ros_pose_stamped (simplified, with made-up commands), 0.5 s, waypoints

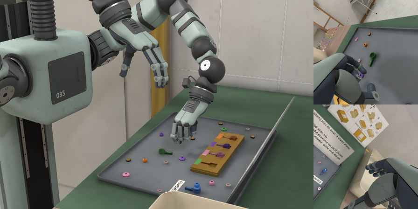R 529 -190 278, 0 0 -100, 100 0 0, 81, tips 13 -10 103, 18 89 104, 3 90 105, -11 90 102. L 494 42 28, 0 2 -100, 15 99 2, 14, tips 14 -21 90, 14 -58 92, 5 -36 62, -8 -34 55. Base. Camera 1019 -879 549, -52 78 -36, 84 55 -1
right_pose: {position: {x: 0.5292, y: -0.1895, z: 0.2780}, orientation: {x: -0.707, y: -0.707, z: 0.001, w: 0.001}}
right_gripper: {position: 0.0806}
right_thumb: {thumb_x: 0.0125, thumb_y: -0.0103, thumb_z: 0.1033}
right_index: {index_x: 0.0178, index_y: 0.0890, index_z: 0.1043}
right_middle: {middle_x: 0.0033, middle_y: 0.0896, middle_z: 0.1053}
right_ring: {ring_x: -0.0106, ring_y: 0.0899, ring_z: 0.1022}
left_pose: {position: {x: 0.4936, y: 0.0421, z: 0.0282}, orientation: {x: -0.075, y: -0.997, z: -0.009, w: 0.003}}
left_gripper: {position: 0.0140}
left_thumb: {thumb_x: 0.0140, thumb_y: -0.0207, thumb_z: 0.0904}
left_index: {index_x: 0.0140, index_y: -0.0582, index_z: 0.0917}
left_middle: {middle_x: 0.0054, middle_y: -0.0364, middle_z: 0.0619}
left_ring: {ring_x: -0.0084, ring_y: -0.0335, ring_z: 0.0555}
base: {forward: 0.0000, left: 0.0000, turn_left: 0.000}

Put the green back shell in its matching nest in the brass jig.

right_pose: {position: {x: 0.5291, y: -0.1896, z: 0.2780}, orientation: {x: -0.707, y: -0.707, z: 0.000, w: 0.001}}
left_pose: {position: {x: 0.4733, y: 0.0188, z: 0.0244}, orientation: {x: -0.367, y: -0.930, z: -0.006, w: 0.001}}
left_gripper: {position: 0.0142}
left_thumb: {thumb_x: 0.0141, thumb_y: -0.0203, thumb_z: 0.0904}
left_index: {index_x: 0.0138, index_y: -0.0582, index_z: 0.0917}
left_middle: {middle_x: 0.0054, middle_y: -0.0364, middle_z: 0.0620}
left_ring: {ring_x: -0.0084, ring_y: -0.0335, ring_z: 0.0550}
base: {forward: -0.0001, left: 0.0000, turn_left: 0.000}
